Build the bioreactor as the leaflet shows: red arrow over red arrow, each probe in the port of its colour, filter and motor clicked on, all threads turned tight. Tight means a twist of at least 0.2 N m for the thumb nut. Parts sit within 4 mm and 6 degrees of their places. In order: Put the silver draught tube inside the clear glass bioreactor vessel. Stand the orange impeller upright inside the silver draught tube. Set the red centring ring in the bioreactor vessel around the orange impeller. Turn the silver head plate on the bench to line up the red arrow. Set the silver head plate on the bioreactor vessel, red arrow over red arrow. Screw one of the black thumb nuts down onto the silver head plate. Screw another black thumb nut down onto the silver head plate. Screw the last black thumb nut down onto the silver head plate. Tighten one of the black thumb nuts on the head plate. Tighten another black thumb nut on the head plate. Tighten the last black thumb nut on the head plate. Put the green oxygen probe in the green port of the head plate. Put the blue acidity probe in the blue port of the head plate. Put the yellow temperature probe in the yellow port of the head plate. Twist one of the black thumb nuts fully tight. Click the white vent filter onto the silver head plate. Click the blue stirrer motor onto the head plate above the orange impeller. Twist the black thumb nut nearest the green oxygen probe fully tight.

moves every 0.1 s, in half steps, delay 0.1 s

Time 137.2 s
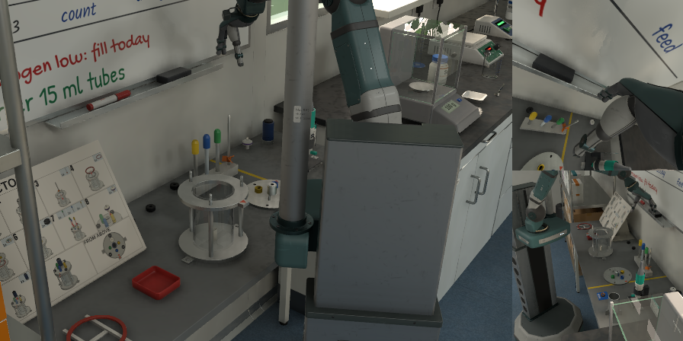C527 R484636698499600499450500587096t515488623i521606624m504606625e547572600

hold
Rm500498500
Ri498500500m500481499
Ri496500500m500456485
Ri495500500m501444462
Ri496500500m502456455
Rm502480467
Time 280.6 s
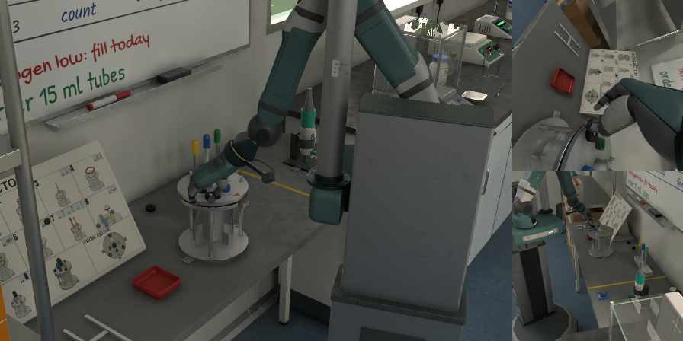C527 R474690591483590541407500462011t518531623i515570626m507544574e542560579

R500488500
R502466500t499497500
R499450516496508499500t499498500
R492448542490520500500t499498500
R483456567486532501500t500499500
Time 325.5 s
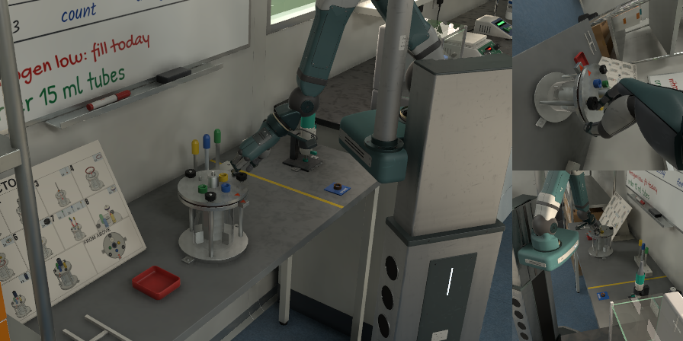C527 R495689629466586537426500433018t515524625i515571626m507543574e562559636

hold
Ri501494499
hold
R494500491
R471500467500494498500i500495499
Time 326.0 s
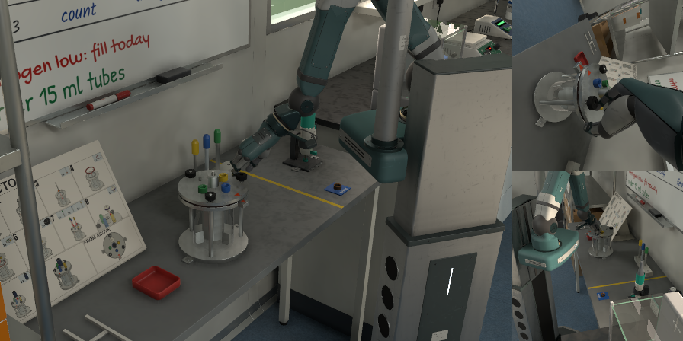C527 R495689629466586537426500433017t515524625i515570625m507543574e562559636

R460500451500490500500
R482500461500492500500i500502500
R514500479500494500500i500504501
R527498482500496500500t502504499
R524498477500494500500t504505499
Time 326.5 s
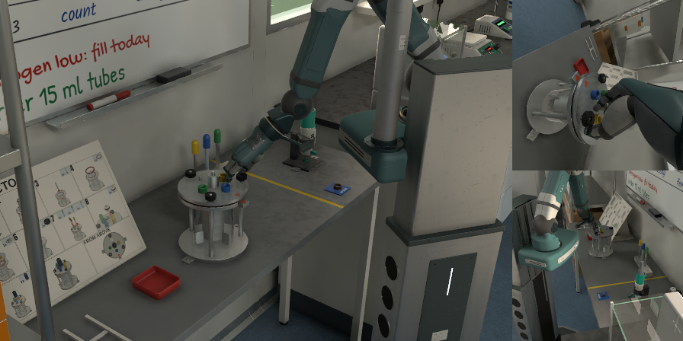C527 R492690622464587535430500428021t512520625i516568625m507543574e561561633

R513498471500494500500t505507499
R510498480t506511499
R527498513500502500500t505514498
R538500539500508500500t502513498
R520500537500508500500t500506499
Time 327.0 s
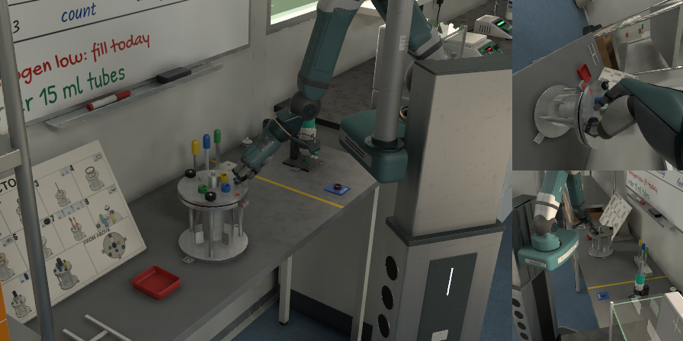C527 R497689620464587534432501427016t517525624i515569625m507543574e563559632

R490500522500506500500t498498501
R475502517500506500500t497496501
R476502525500506500500t498496501
R488500533500508500500i499496499
R490500522
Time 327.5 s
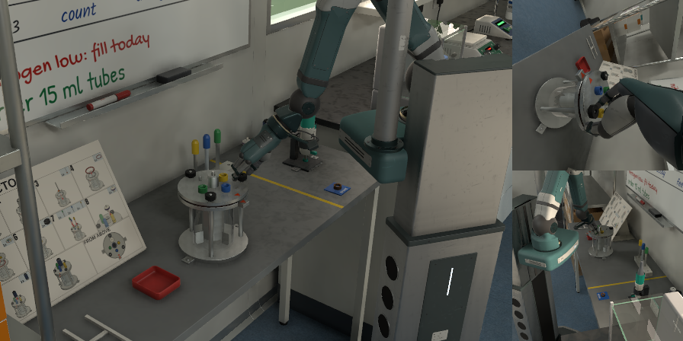C527 R495689626466587536428500431018t515525624i515573626m507543574e562559634

R469500486500498500500t500499500i500494499
R457500460500492500500
R481500465500492500500i500499500
R513500481i500501500
R526498485500496500500t502505499
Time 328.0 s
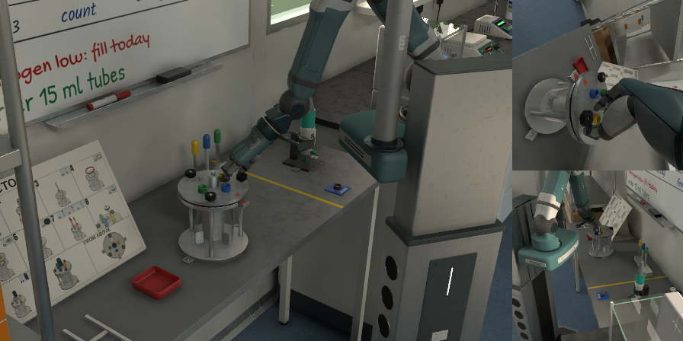C527 R490690622465587535430500429021t512519625i515568625m507543574e560561633

R522498477500494500500t504506499
R513498471500492500500t505507499
R512498479t506511499
R529498513498502502500t505515498
R539500541500508502500t502514498
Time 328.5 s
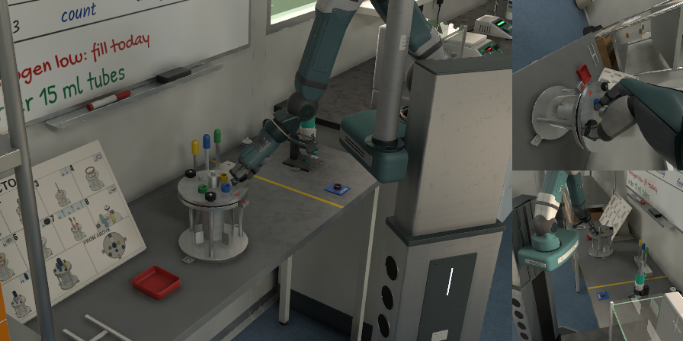C527 R495689618463587534433500426022t516519625i515569625m507543574e562560631

R520500539500508500500t500506499
R490500520500506500500t498498501
R474502515500506500500t498495501
R476502525500506500500
R488500533500508500500i500496500
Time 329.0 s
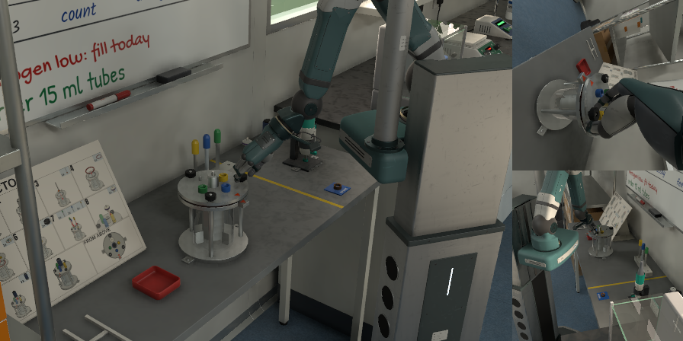C527 R496690624465587536429500430017t516526624i515572625m507543574e562559634

R490500522t499499500
R471500487500498500500i500494500
R457500460500492500500
R480500463500492500500i500499500
R512500479500494500500i500501500
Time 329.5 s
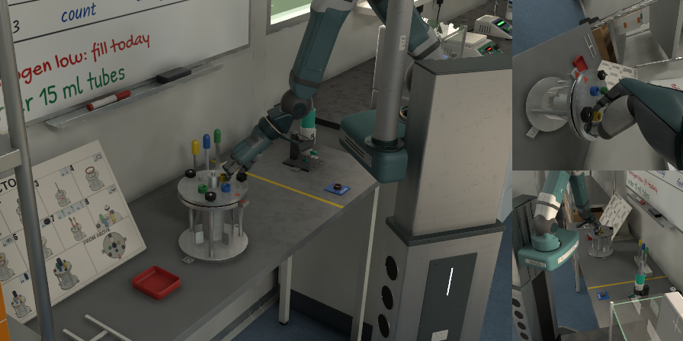C527 R489690623465587536429500430019t514521624i515568626m507543574e560561634

R526498485500496500500i500502500
R522498479500494500500t505505500
R513498471500494500500t506507500
R512498479t506511499
R529500513500502500500t505515499
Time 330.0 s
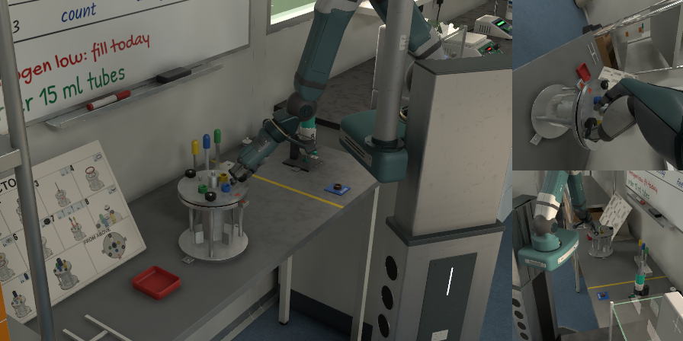C527 R494690619463587534432500426027t513514625i515570626m507543574e561560632

R540500539500508500500t503515498
R520500537500508500500t501506499
R490498522500506500500t498498500
R475500517500506500500t497495500
R476502525500506500500i499496499
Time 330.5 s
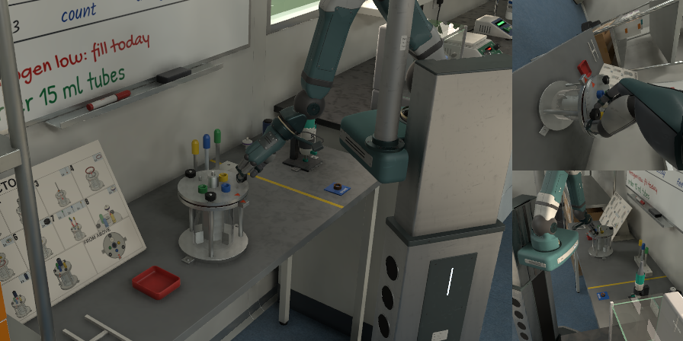C527 R498690623465587535429500429015t517528624i516573626m507543574e563559633

R488500531500508500500t499497500
R498500531500508500500i500495499
Ri500494499
R502500510
Ri501494499
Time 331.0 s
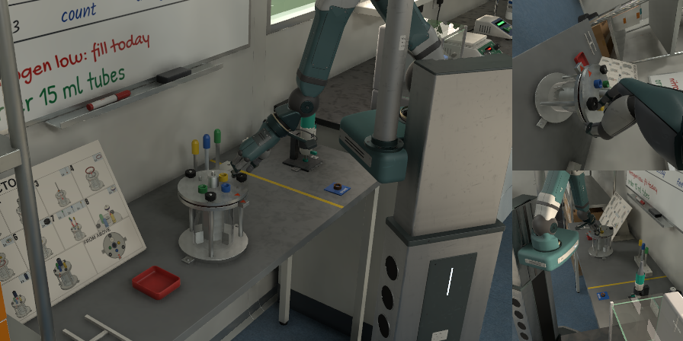C527 R495690629466587537426500433018t515524624i515572625m507543574e562559636

hold
hold
Ri501495499
R502500500
R491500487500496500500i500495499
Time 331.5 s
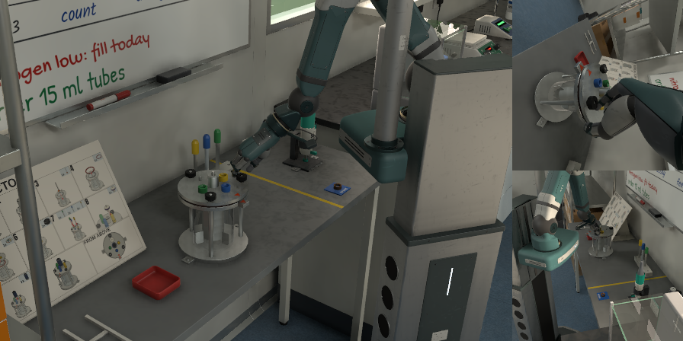C527 R495690629466587537426500433018t515524624i515570625m507543574e562559636

R466500462500492500500i500495500
R462500451500490500500
R489500464500492500500i500501501
R516500480500494500500i500503500
R527498482500494500500t503505500i500504500
